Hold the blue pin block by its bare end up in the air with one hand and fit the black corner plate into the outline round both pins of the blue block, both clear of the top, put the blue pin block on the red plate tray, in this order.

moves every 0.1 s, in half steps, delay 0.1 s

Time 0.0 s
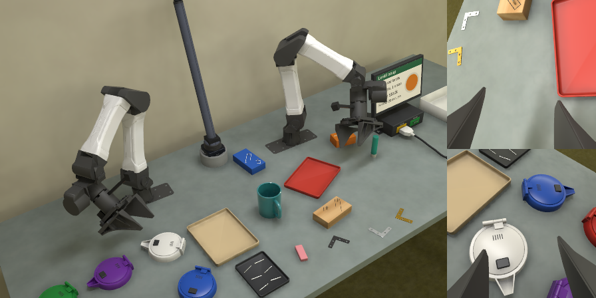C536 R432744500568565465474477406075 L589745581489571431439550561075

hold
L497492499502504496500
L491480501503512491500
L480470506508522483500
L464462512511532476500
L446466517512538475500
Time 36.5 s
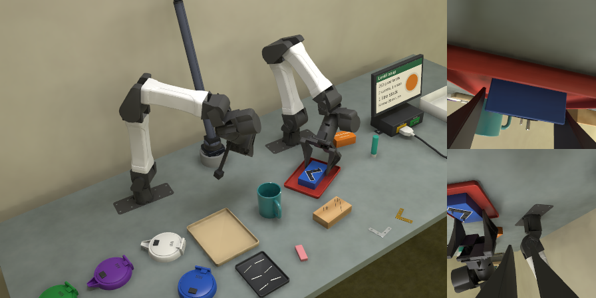C536 R503734561538569562416497555019 L560768578452560436582506444075

L517408501496506498500
L512388489494514499500
L499398477496522501500
L491420468498528501500
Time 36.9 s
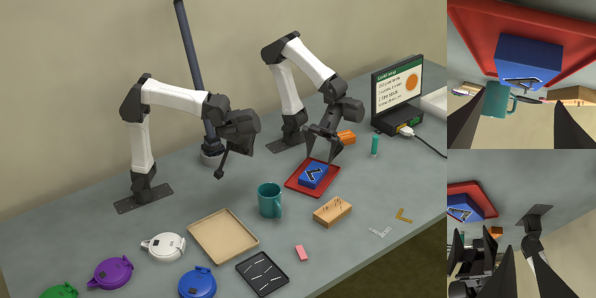C536 R503734561538569562416497555019 L562755578449560439580506440075

L487448470501528502500
L488464479501524502500
L495478489500516500500
hold
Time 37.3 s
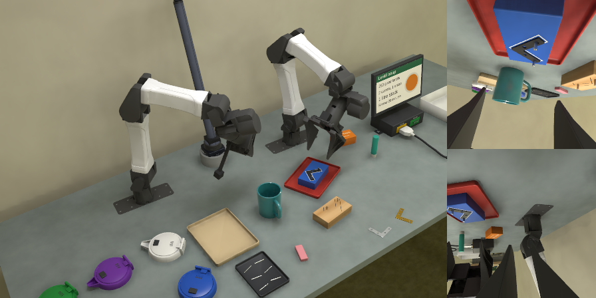C536 R503734561538569562416497555019 L560746575440560447570507429075

hold
hold
R500484500501498494540
R500484500501498494540
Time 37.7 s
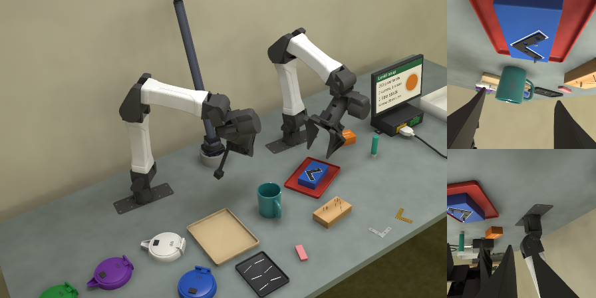C536 R503734561538569562416497554021 L560745575439560448569507428075

R500486500499498496540
R501486502499500496521
hold
hold
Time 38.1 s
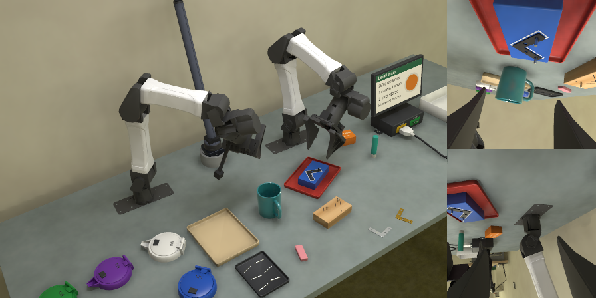C536 R503733561538568562416497554075 L560745574439560448569507428075

R502488499
hold
hold
hold
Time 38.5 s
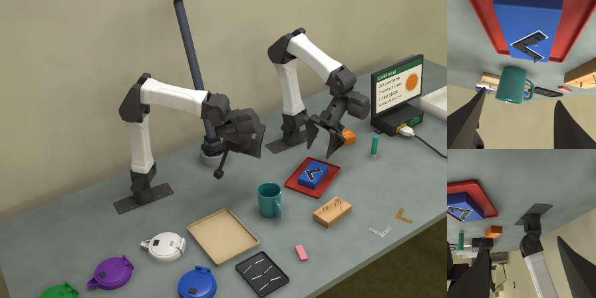C536 R503733561538568562416497554075 L560745574439560448569507428075

hold
hold
hold
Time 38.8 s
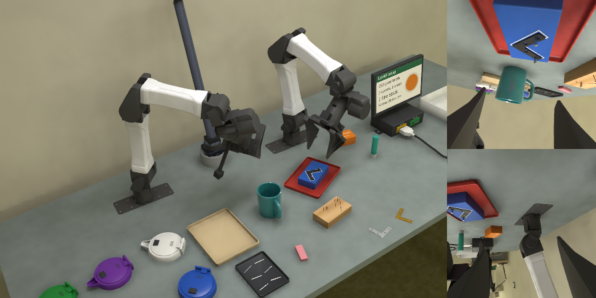C536 R503733561538568562416497554075 L560745574439560448569507428075

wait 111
R503490501501500497500
hold
hold
hold
hold
hold
hold
hold
hold
hold
hold
hold
hold
hold
hold
hold
hold
hold
hold
hold
hold
hold
hold
hold
hold
hold
hold
hold
hold
hold
hold
hold
hold
hold
hold
done
